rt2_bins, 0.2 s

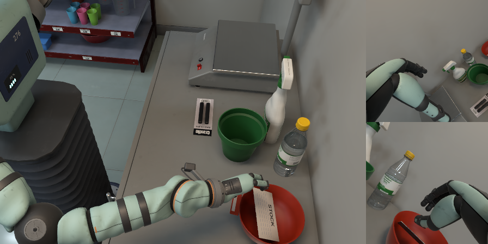R 712 -167 120, 53 36 -77, 79 13 60, 20, tips 13 23 104, 17 56 106, 3 56 105. L 517 162 567, 0 0 -100, -100 0 0, 81, tips 13 10 103, 18 -89 104, 3 -90 105. Camera 593 -580 820, -9 65 -76, 99 14 0

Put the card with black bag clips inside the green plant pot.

0 127 128 136 128 128 128 193 128 128 128 128 128 128 128 128 128 128 128 128 128 128 128 0 128 128 128 128 128 128 128 128 128
